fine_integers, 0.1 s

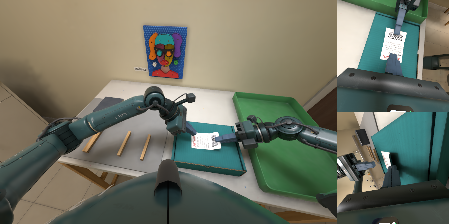R 360 -203 82, 13 83 -54, -7 -53 -84, 0. L 377 -96 113, -9 -67 -74, -99 14 0, 0. Base. Head 0 46. Camera 110 0 500, 70 0 -72, 0 -100 0
36013,-20291,8185,-21361,1456,-950,17,37713,-9629,11268,16478,-18965,6360,0,0,0,0,-12,7986

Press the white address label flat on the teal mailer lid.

36014,-20300,8216,-21370,1452,-954,0,37484,-11175,8929,16497,-18938,6411,0,-12,-7,-1,-13,7984
